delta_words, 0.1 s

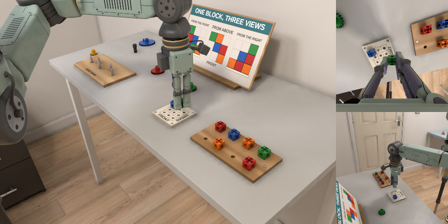R 0 402 669, 0 100 0, 34 -1 -94, 19. Camera 475, -4 55 84, 100 8 0

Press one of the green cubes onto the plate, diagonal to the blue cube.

R left 16 down 7 away 25 ccw 15 close 19
